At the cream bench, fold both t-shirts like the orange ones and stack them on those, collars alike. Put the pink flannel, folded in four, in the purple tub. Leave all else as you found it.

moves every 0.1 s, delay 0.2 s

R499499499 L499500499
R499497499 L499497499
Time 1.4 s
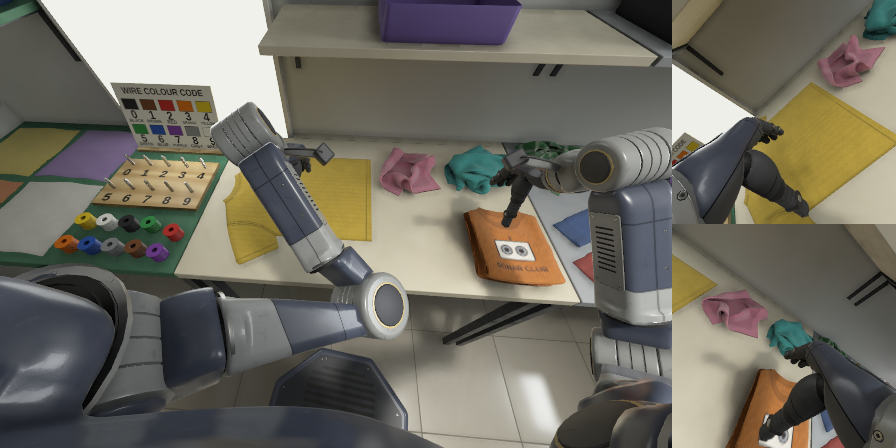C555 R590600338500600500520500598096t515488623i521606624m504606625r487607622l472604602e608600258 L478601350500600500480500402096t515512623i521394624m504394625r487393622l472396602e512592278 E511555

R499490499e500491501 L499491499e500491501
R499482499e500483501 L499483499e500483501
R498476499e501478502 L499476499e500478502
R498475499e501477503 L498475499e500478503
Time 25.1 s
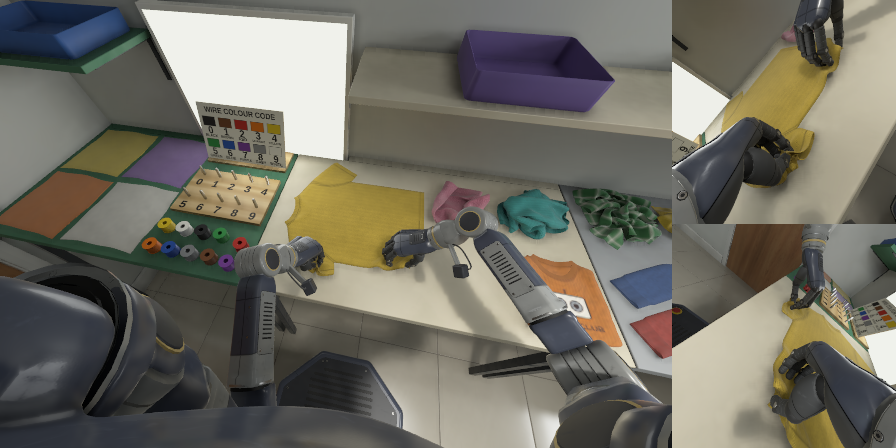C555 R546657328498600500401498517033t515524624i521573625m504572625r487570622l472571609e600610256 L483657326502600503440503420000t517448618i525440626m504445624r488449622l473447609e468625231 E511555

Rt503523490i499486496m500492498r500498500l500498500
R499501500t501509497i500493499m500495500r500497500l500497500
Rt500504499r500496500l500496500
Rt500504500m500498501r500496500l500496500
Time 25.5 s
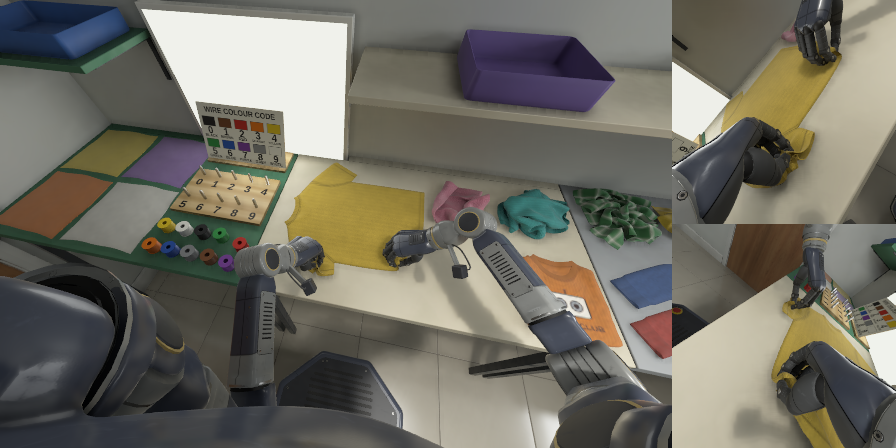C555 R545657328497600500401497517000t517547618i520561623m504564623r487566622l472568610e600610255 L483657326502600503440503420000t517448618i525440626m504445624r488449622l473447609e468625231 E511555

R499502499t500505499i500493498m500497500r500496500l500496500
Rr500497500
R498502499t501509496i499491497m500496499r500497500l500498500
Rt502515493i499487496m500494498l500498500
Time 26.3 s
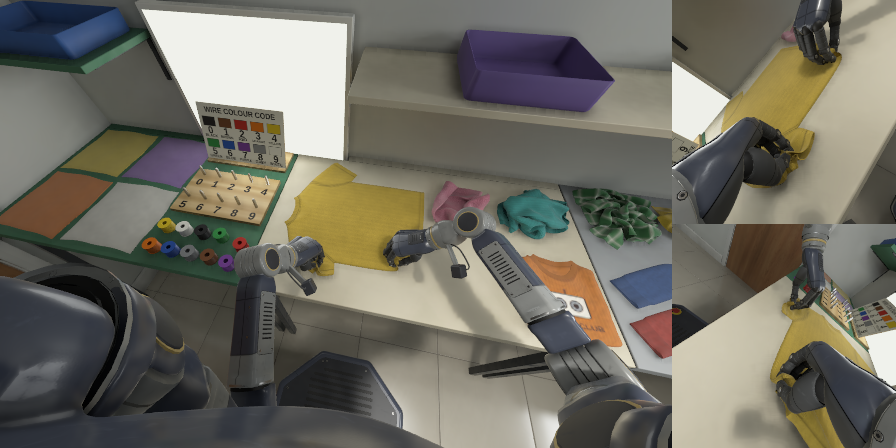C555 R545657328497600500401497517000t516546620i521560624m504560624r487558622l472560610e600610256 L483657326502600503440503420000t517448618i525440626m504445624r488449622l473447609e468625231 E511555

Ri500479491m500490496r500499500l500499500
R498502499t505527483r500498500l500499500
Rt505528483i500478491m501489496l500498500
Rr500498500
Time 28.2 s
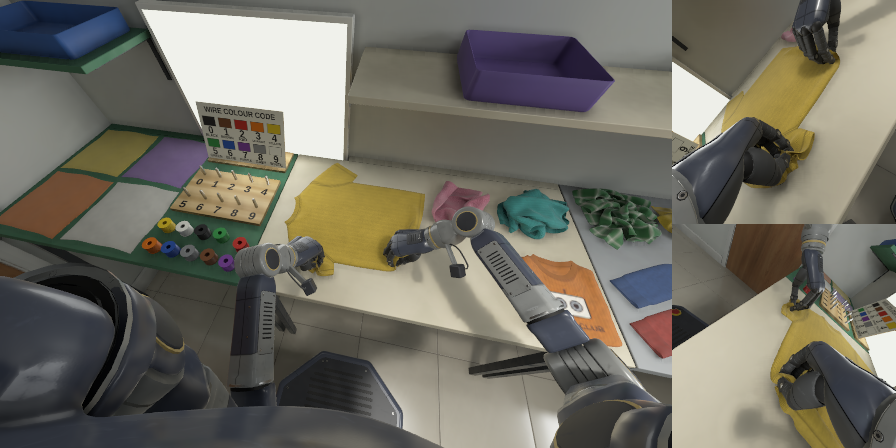C555 R544657328497600500401497517000t516551619i519560626m503555623r487553622l472555609e600610256 L483657326502600503440503420000t517448618i525440626m504445624r488449622l473447609e468625231 E511555

R500490501t504526483 L500484506500498500500
R500488502498500499500 L501481508499497500500
R500487503 L502480511499497501500
R501488505498500499500 L502482513499497501500
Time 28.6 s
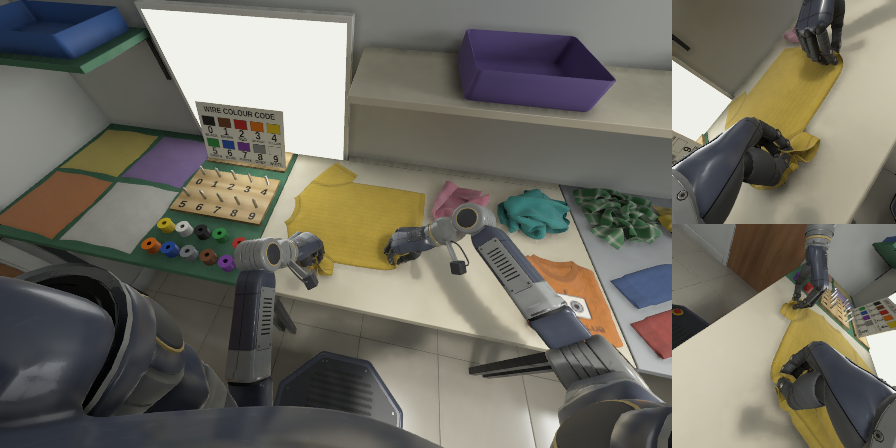C555 R544655328499600499401499517000t516551619i519560626m503556623r487553622l472555610e600609257 L483652327501600502442502419000t517448618i525440626m504446624r488449622l473447609e464627234 E511555

R501490505497500500500 L502484515498497501500
R502492507496500500500 L503485516498496501500
R502492508496500501500 L503486518498495501500
R502492509496500501500 L504487520498495501500t504475484
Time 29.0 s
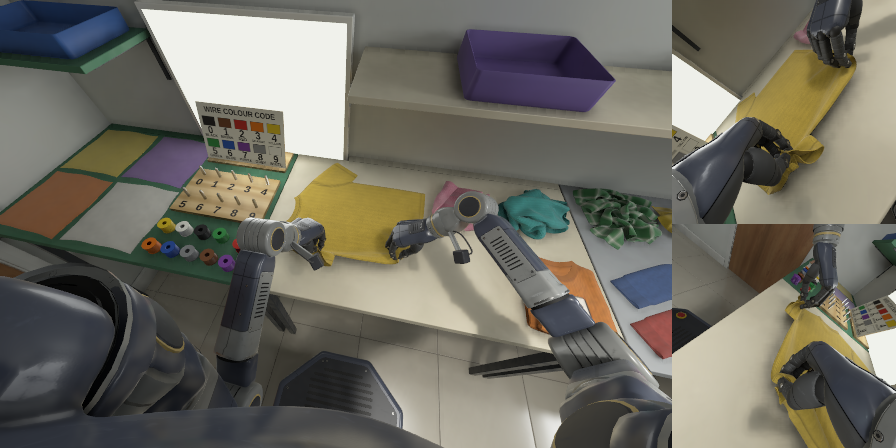C555 R545650330500600495401500517000t516551619i519560626m503556623r487553622l472554609e601606262 L484645333499600499445499416000t517448618i525440626m504446624r488449622l473447609e450630248 E511555

R502493511497500501500 L504487521498495501500
R503494512496500500500 L504488522497495501500e479486547
R503495512496500500500 L505490522497495501500e485484543
R503496512496500501500 L505492522498494501500r500501500
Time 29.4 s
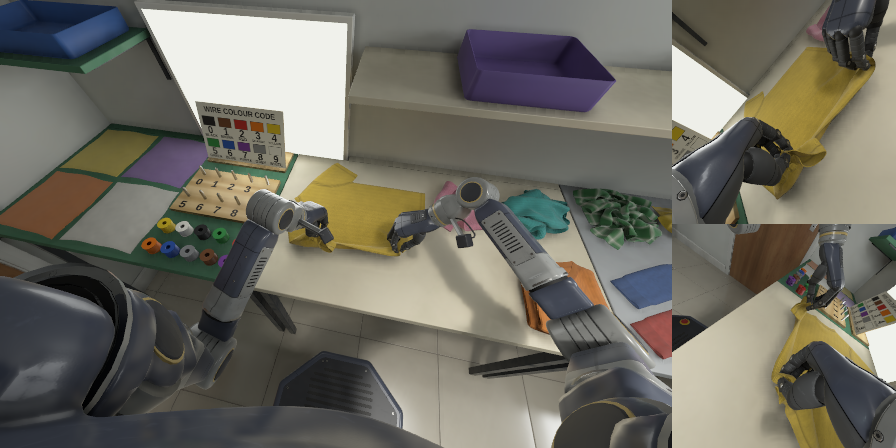C555 R546647334498599489401500517000t516551619i519560626m503556623r487553622l472554609e601603268 L486639342497600496452495412000t517448619i525439626m504445625r488449622l473447609e436628269 E511555

R503497511496500501500 L505495522498494501500
R503499511497500500500 L504499522497495501500
R502500511497501500500 L504502522497495501500
R503501512496502501500 L504504522497495501500
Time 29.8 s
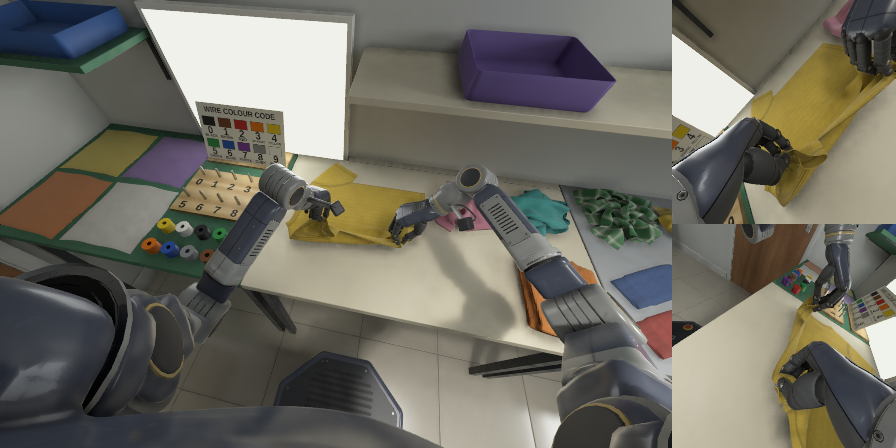C555 R547645340497598483401500517000t516551619i519560626m503556624r487553622l472554609e599599275 L488636352496599491460490409000t517448619i525439626m504445625r488449622l473447609e432621285 E511555

R503502512496501501500 L504507522497495501500
R503502512497501501500 L505509522497495501500
R502503511497502500500 L504510521497495501500
R502503510497501500500 L504511520497495501500
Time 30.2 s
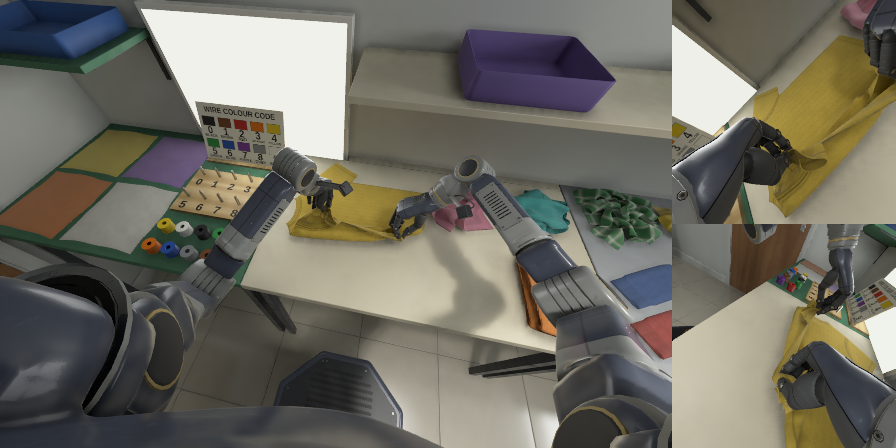C555 R549646345496597477402500518000t516551619i519560626m503556624r487553622l472554609e596595281 L490638362494599485467484407000t517448619i525439626m504445625r488450622l473447609e434616295 E511555

R502503510497501501500 L504512519498496501500
R502505510497500501500 L503513517498496501500
R502506509496500500500 L503514516498496500500
R502506507497500500500 L502514514498496500500
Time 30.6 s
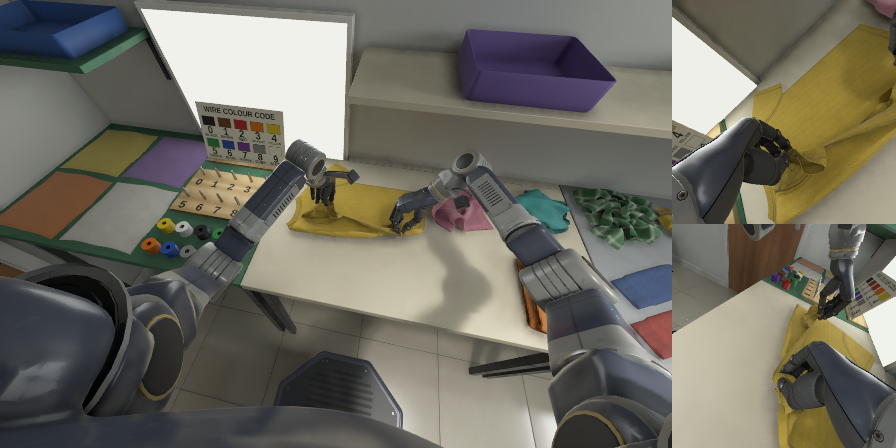C555 R550647350495596472402500520000t516551619i519560626m503556624r487553622l472554609e591592287 L492643371494598480474479406000t517448619i525439626m504445625r488450622l473447609e437612302 E511555

R501505505498500501500 L502513510498497500500
R500504502498500501500 L501510507499498500500
R500502501 L501507504
L500503502500499500500
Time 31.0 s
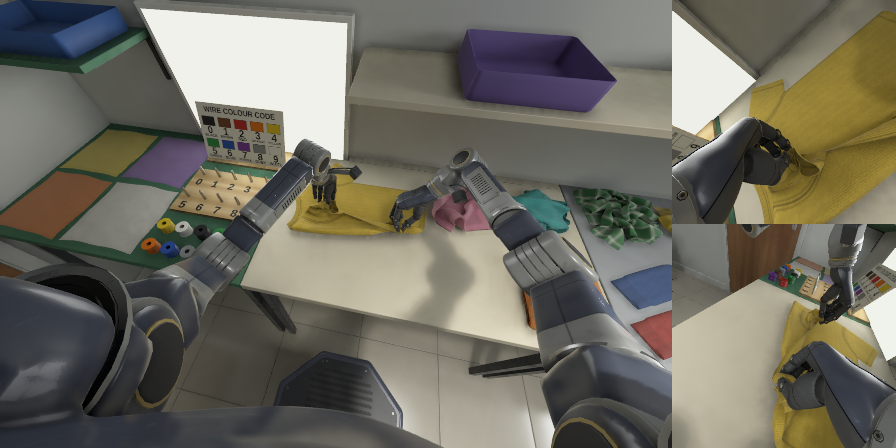C555 R550650353494594468402500520000t516551619i519560626m503556624r487553622l472554609e585589293 L493649377495597475479475406000t517448619i525439626m504445625r488450622l473447609e441609306 E511555

hold
hold
R500500498
R500500498499500500500
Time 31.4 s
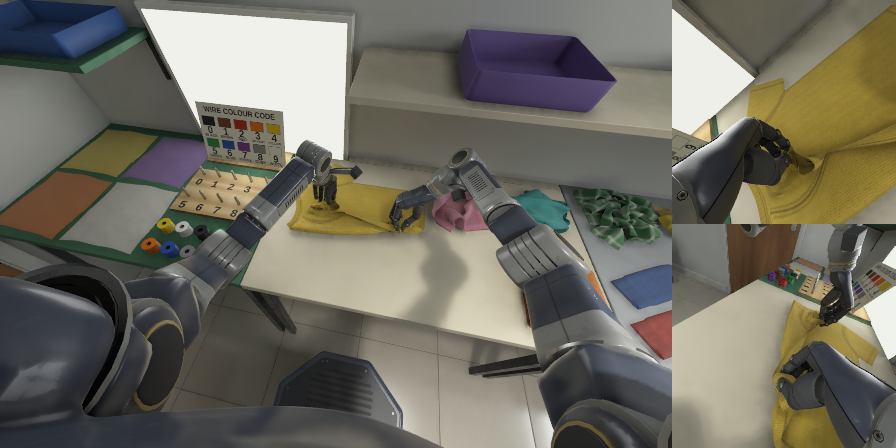C555 R550651354493594467402500520000t516551619i519560626m503556624r487553622l472554609e582588295 L494651378495597475480474405000t517448619i525439626m504445625r488450622l473447609e442609306 E511555

L500500499500500501500
hold
L500499499
hold
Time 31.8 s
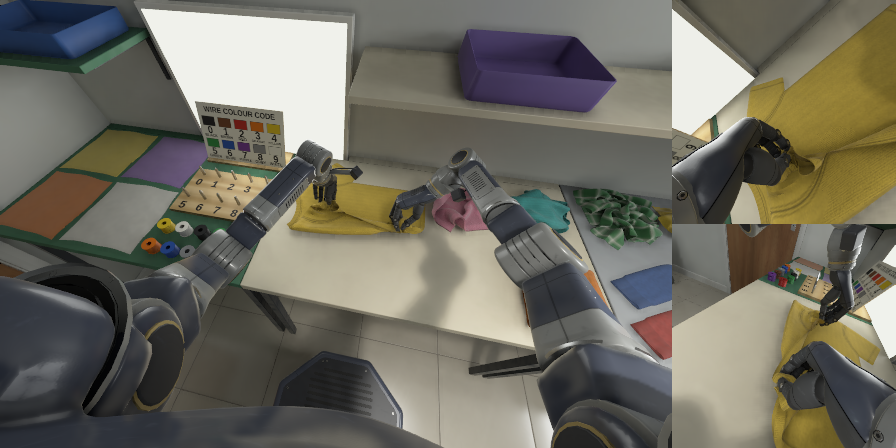C555 R551651354493594466402500520000t516551619i519560626m503556624r487553622l472554609e582588295 L494651378495597475481474405000t517448619i525439626m504445625r488450622l473447609e442609306 E511555

R500499497 L500499500
R502499496499500500500 L500500501
R504499495498500500500 L500500503
R505498494497500501500 L500500505
R506498491495500501500 L500500507e501493507
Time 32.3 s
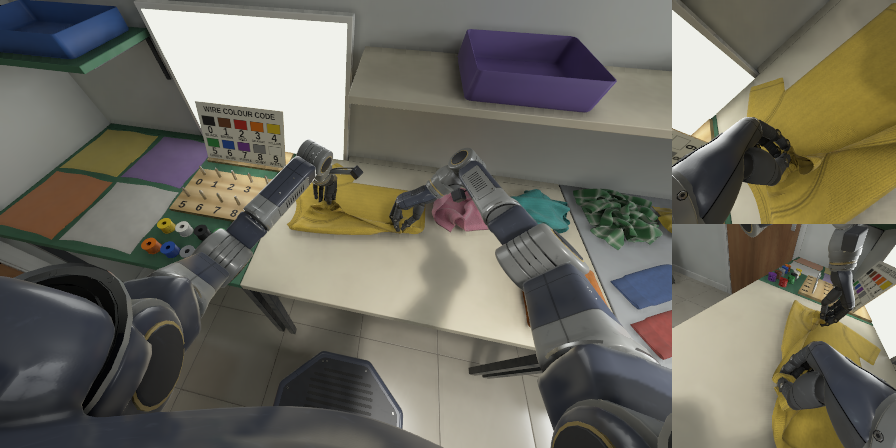C555 R551651354493594465402500520000t516551619i519560626m503556624r487553622l472554609e582588295 L494651379494597475481474405000t517448619i525439626m504445625r488450622l473447609e442609307 E511555

R507499490494500501500 L500501508
R507499490495500501500 L500501508
R506498490496500501500 L500500507
R506498491496500500500 L500500506m501511494
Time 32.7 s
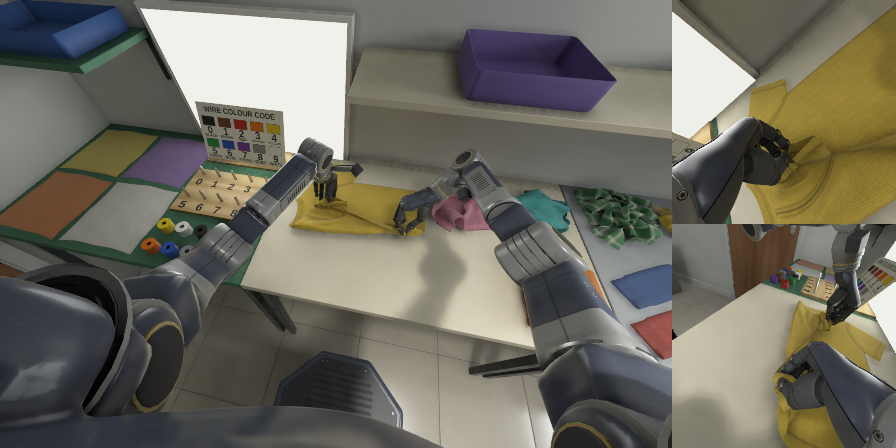C555 R553651351492591459402500520000t516551619i519561626m503556624r487553622l472554609e581587296 L494652382494597475480474405000t517448619i525439626m504445625r488450622l473447609e443606309 E511555

R504499493497500500500 L500500504
R503499494498500500500 L499500502i494527488
Ri501473488m501490496
R501499497 L498499500
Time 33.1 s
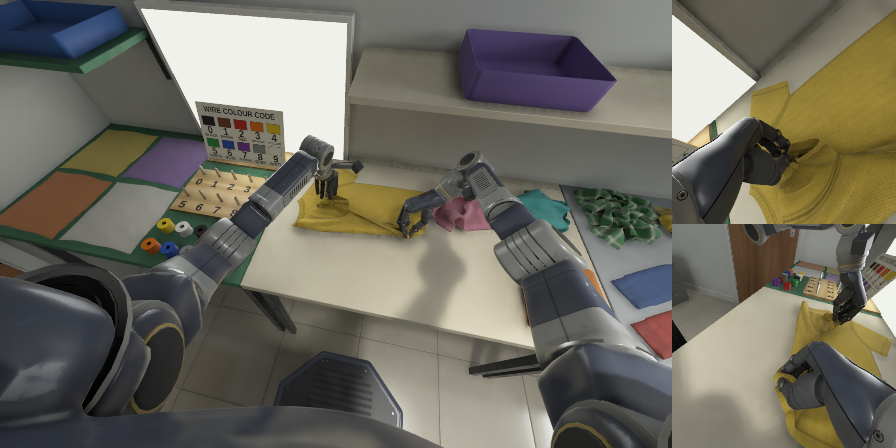C555 R555650348491589455402500520000t516551619i519561626m503556624r487553622l472554609e581586296 L495652385495596474480474406000t517448619i525439626m505445625r488450622l473447609e444605311 E511555

Rt504526483 Ll500501500
Rt504527483r500499500
hold
hold
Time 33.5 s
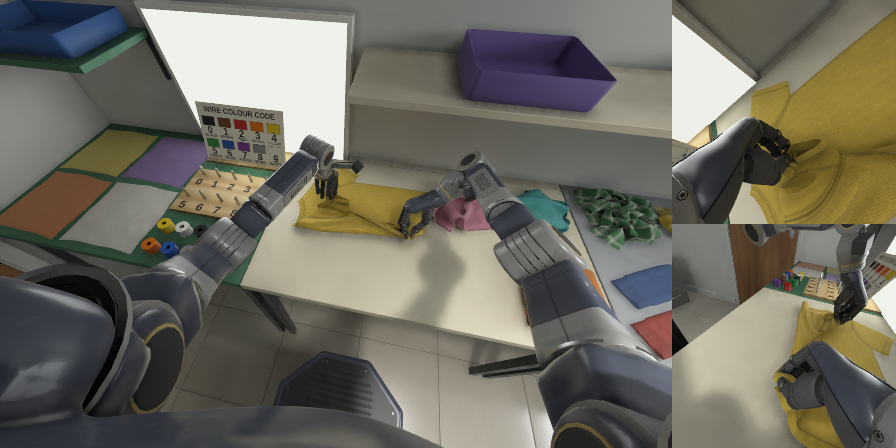C555 R556650348490588454402500521000t517551619i520561626m503556624r487553622l472554609e581586296 L495652385495597474480474406000t517448619i525439626m505445625r488450622l473448609e444604311 E511555

Rm502489495l500499500
hold
Rt504527482
hold
Rt504526483
R497499499502499499500t502515491i500480492m501494497r500504500l500504500
R494498500505500499500t499498500i500489496m500499499r500506500l500506500
R496497499506500498500t498476505i500506499m500511500r500514500l500513500e516505490
R499495497506500498500t497481505i500498499m500504500r500506500l500506500
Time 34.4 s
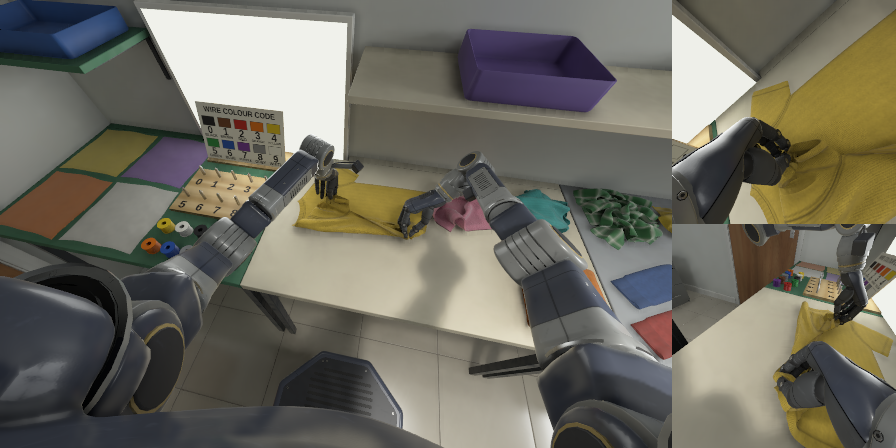C555 R555650348491589455402500520000t517552620i521562626m504556625r487553622l472554609e581587296 L495652385495597474480474405000t517448619i525439626m505445625r488450622l473448609e444604311 E511555

R499493497505500499500t498473503i500507499m500512500r500510500l501509500
R499493497505501500500t499491501i500502500m500503500r500503500l501504500
R499494498504502499500t500489500i500511500m500510500r500511500l501510500
R500494497504502499500t500499500i500504500m500503500r500504500l500505500
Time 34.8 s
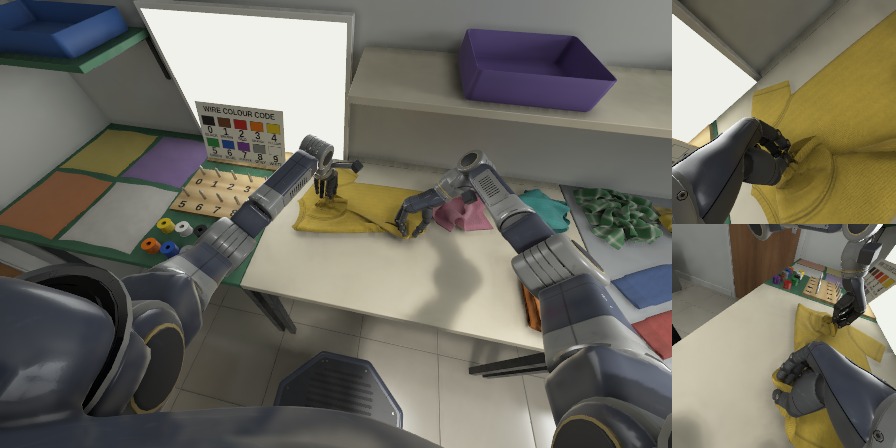C555 R554648348493592462402501520018t515530624i521563625m504564625r487564622l472564610e589589290 L494652385494597475481474405000t517448619i525439626m505445625r488450622l473448609e444604311 E511555

R501494497504502499500t500493500i500509500m500509500r500509500l500510500
R501494497505503499500t500498500i500503500m500503500r500503500l500504500
R500494497504504499500t500495500i500505500m500505500r500505500l500506499
R500494497504504499500
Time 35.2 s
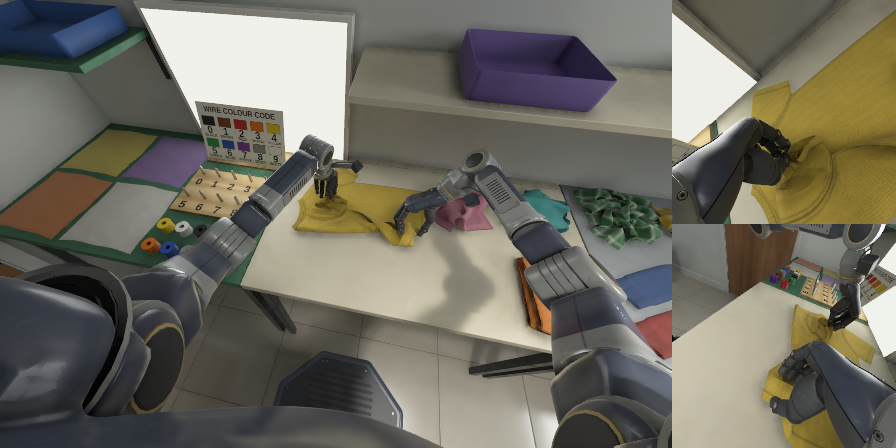C555 R555646348493595469403501523035t515522624i521572625m504572625r487572622l473574610e594591286 L494652385494597475481474405000t517448619i525439626m505445625r488450622l473448609e444604311 E511555

R501494497504504499500t500497500
R501493497503505499500l500501500
R501493497503506499500
R501494497503506499500i500501500m500501500r500501500
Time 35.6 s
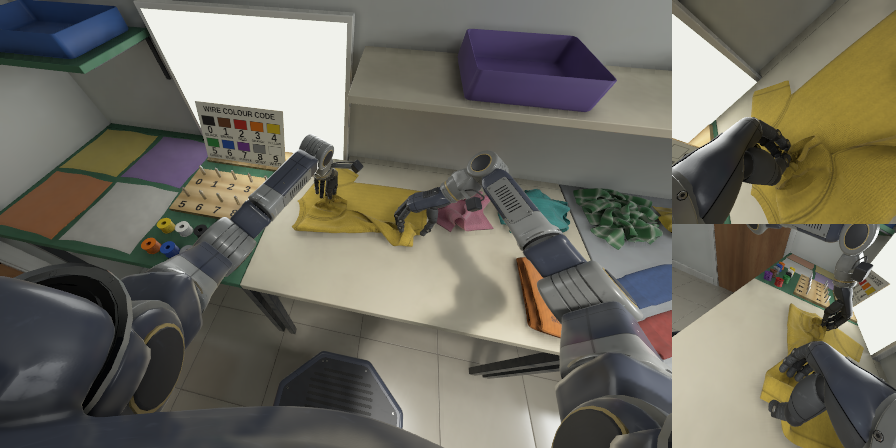C555 R555644347493597475404501529044t515517624i521577625m504577625r487577622l473580609e598594280 L494652385494597475481474405000t517448619i525439626m505445625r488450622l473448609e444604311 E511555

R502494497503506499500
R502493497503507499500
R501493496502508499500
R502493497502508499500e507500491
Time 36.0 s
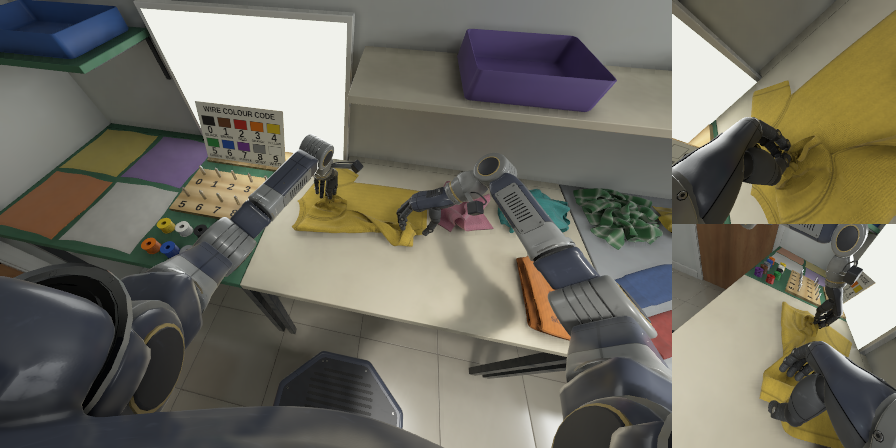C555 R556641347493598480407501538046t515517624i521578625m504578625r487578622l473580609e601595275 L494652385494597475481474405000t517448619i525439626m505445625r488450622l473448609e444604311 E511555

R502493497501508499500
R502493497501508500500
R501495497501505500500
hold
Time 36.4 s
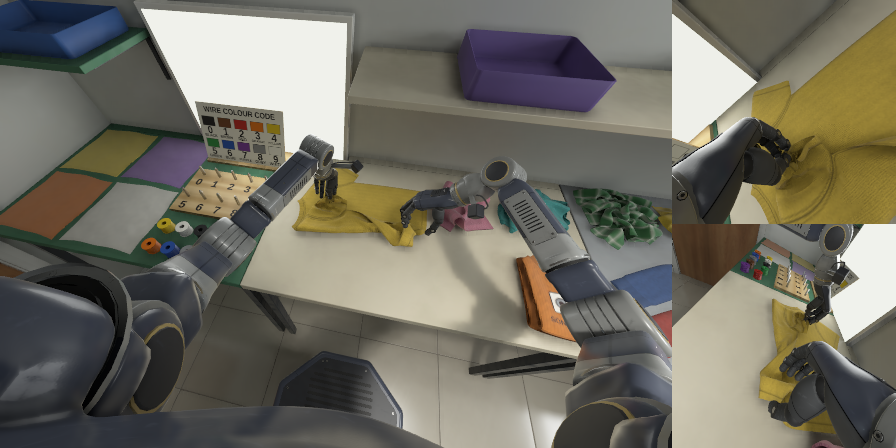C555 R557639346492598484413501549046t515517624i521578625m504578625r487578622l473580609e604597270 L494652385494597475481474405000t517448619i525439626m505445625r488450622l473448609e444604311 E511555

hold
R499500499
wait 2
L499500500502500499500t503478486i494525489m500510495r500499500l500499500
L499501500505500499500t500493496i495516494m500504497r500495500l499495500
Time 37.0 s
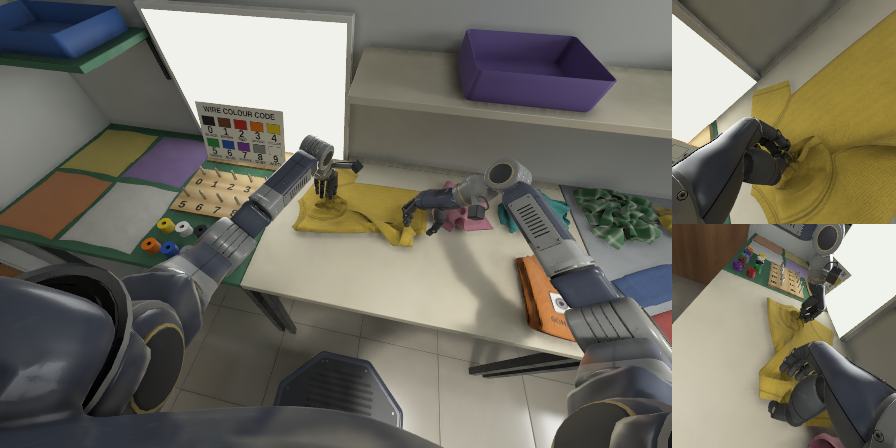C555 R557638346491598485415500553046t515517624i521578625m504578625r487578622l473580609e605597268 L494652385494597475481474405000t517448619i525439626m505445625r488450622l473448609e444604311 E511555

L499501501506500499500t498512504i495504498m500496500r500492500l500493500
L500500501505500499500t498518505i496501499m500495500r500491500l500493500
L500500502505500499500t498528506i497494499m500488501r500491500l500491500
L500501503505500499500t499521504i498496499m500494500r500495500l500494500
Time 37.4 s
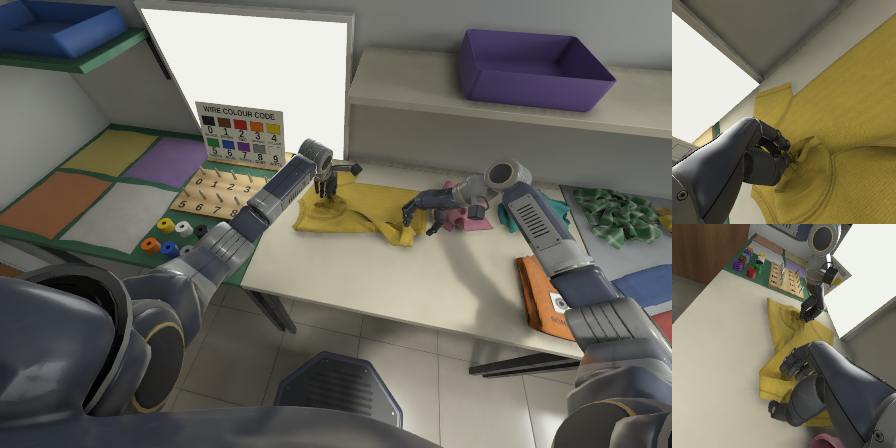C555 R557638346491598485415500553046t515517624i521578625m504578625r487578622l473580609e605597268 L494653386496598480480480404000t516449619i523440626m504445625r488445622l472444609e443606309 E511555

L500501504505500499500t500514501i499490500m500490500r500490500l500491500
L501500504505500499500t500502500i500496500m500497500r500495500
L501500505506500499500t500503500i501493501m500494501r500492500l500491500
L501499507506500498500t500501500i501497500m500497500
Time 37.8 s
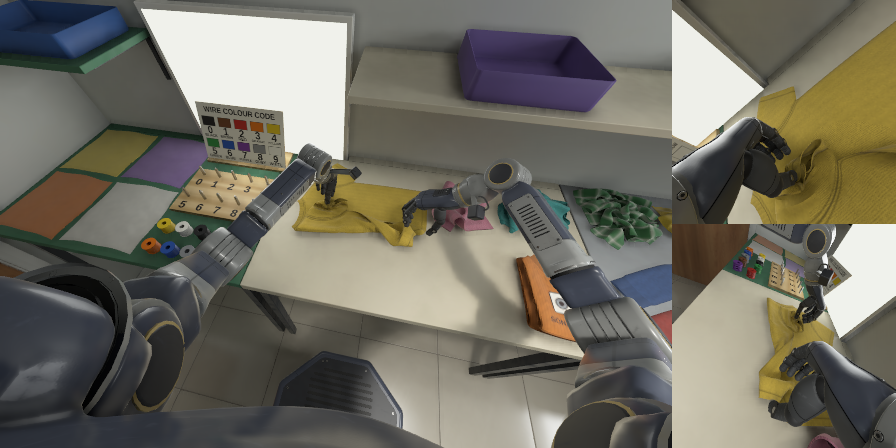C555 R557638346491598485415500553046t515517624i521578625m504578625r487578622l473580609e605597268 L495653388497599487480487403026t515476625i520435625m504434625r488436622l472435609e442608307 E511555

L501499508506500498500t500503500i500496500m500496500r500495500l500495500
L501499510506500499500
L502499511506500499500t500503500i500497500m500497500r500498500l500498500
L502499511506500499500r500498500l500498500
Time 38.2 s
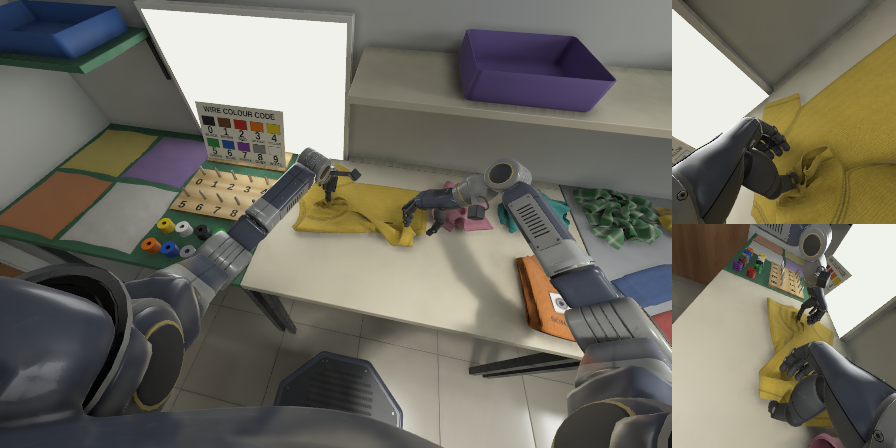C555 R557638346491598485415500553046t515517624i521578625m504578625r487578622l473580609e605597268 L495653392499600496480496402034t515478624i521429625m504429625r488428622l472426609e442609306 E511555

L501499510506500499500i500498500m500498500
L500498508505500499500t500502500r500498500l500498500
L500498505504500499500i500499500m500499500
L500498503503500499500i500499500m500499500
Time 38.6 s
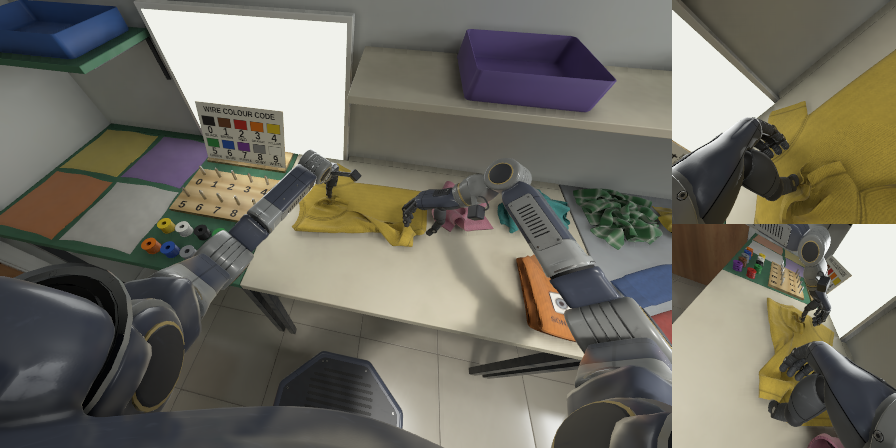C555 R557638346491598485415500553046t515517624i521578625m504578625r487578622l473580609e605597268 L496653397501600505480505402040t515480624i521426625m504426625r488425622l472423609e442609306 E511555

L498497502503500499500i500499500m500499500l500499500
L497494501t500501500i500499500m500499500r500499500l500499500
L497491500502500500500i500499500m500499500
L497488500502500500500t501502500i500499500m500499500r500499500l500499500
